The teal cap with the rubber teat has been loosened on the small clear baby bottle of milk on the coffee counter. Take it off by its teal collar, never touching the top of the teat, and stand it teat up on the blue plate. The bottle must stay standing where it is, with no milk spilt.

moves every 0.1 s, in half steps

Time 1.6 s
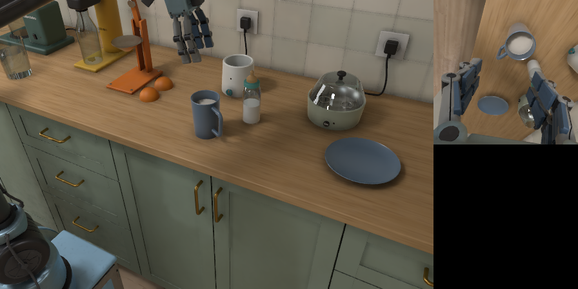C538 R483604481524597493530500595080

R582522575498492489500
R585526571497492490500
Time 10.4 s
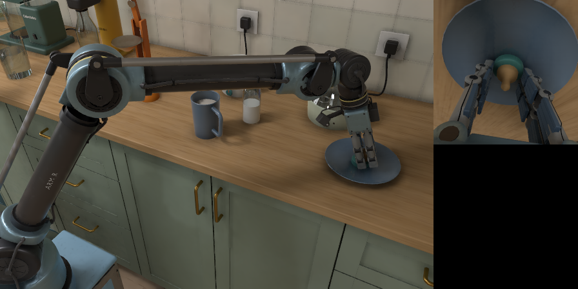C538 R589663447534594492523500597044

hold
hold
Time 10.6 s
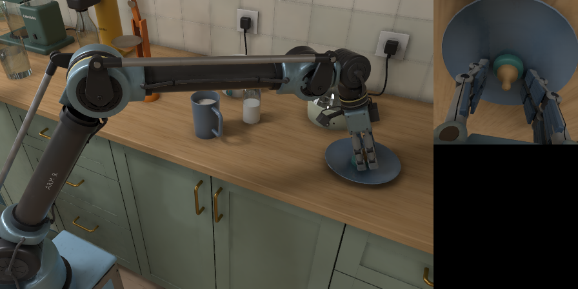C538 R589663447533594492523500597069

hold
R497492502500500500507
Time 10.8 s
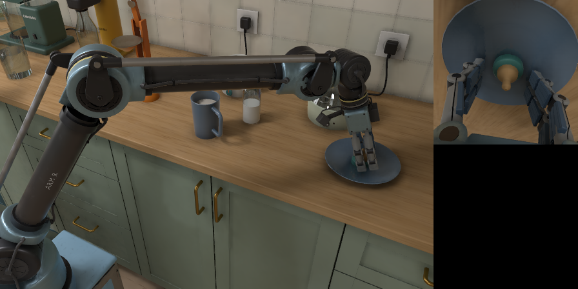C538 R589663447533594492523500597072

R495476503
R490456503500500500508
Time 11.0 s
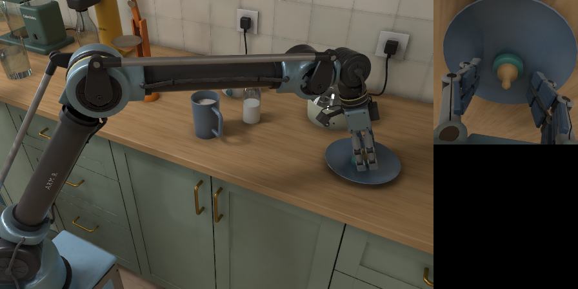C538 R588662447533594492523500597079

R489436504
R484420505500500500504
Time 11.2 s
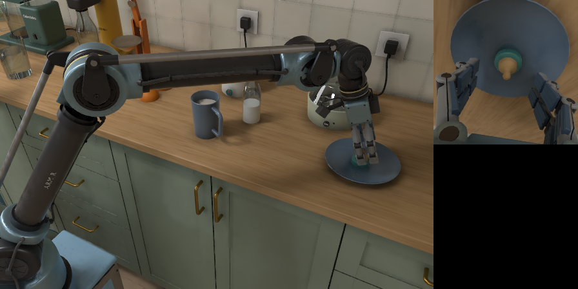C538 R587656447533594492523500597087

R482408506
R481406504
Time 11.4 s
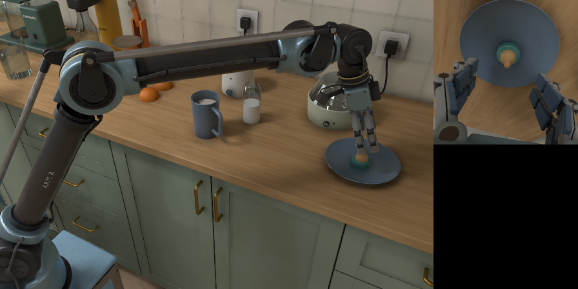C538 R586647448533594492523500597090

R486418504
R488438503
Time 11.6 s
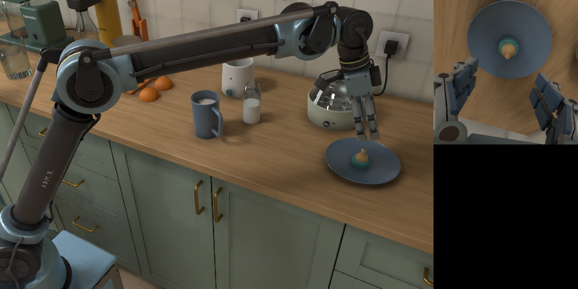C538 R584638448533594492523500597090

R492466502
R497486502
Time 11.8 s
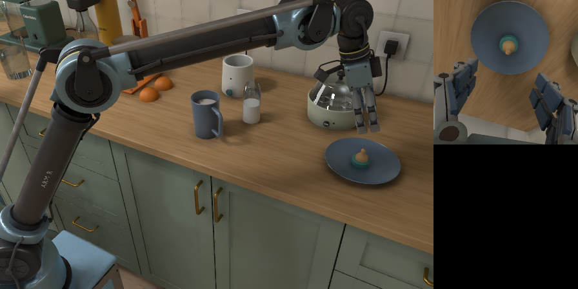C538 R583634448533594492523500597090

hold
hold
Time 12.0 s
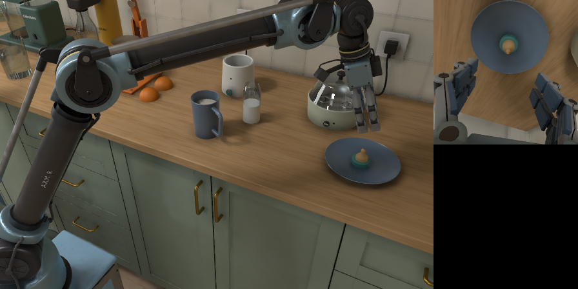C538 R584634448533594492523500597090

hold
hold
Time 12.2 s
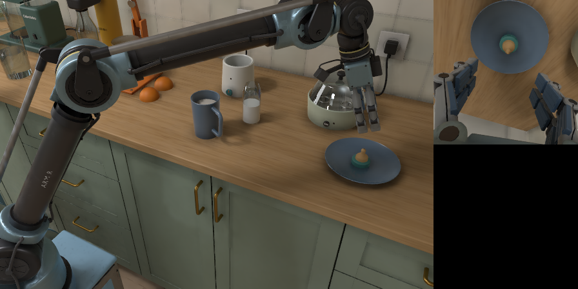C538 R584634448533594492523500597090

hold
hold
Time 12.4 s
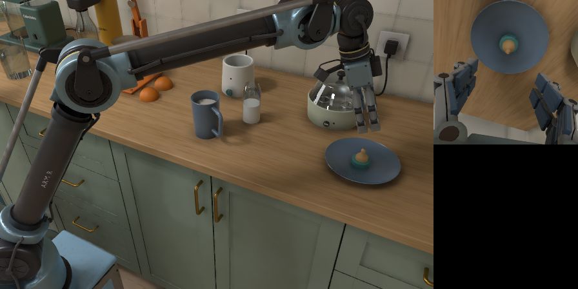C538 R584634448533594492523500597090

hold
hold
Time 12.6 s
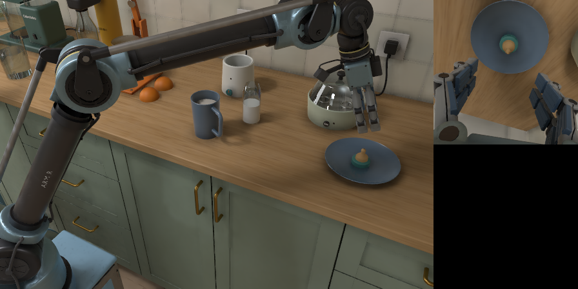C538 R584634448533594492523500597090

hold
hold
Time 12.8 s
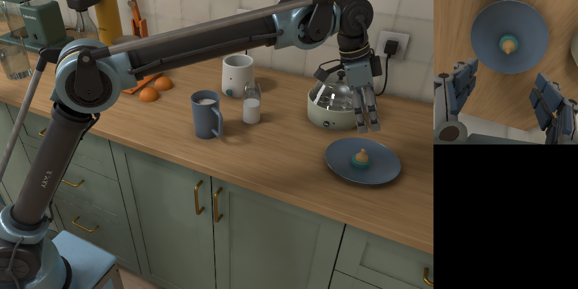C538 R584634448533594492523500597090

hold
hold
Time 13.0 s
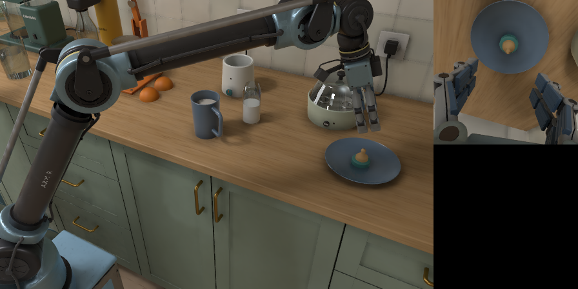C538 R584634448533594492523500597090

hold
hold
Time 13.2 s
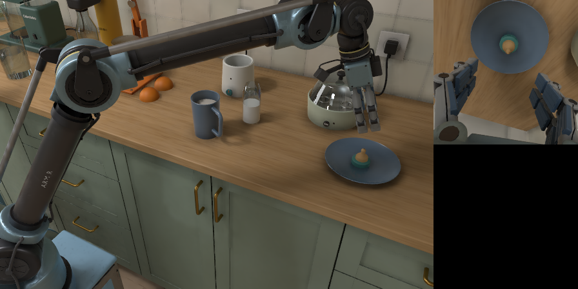C538 R584634448533594492523500597090

done
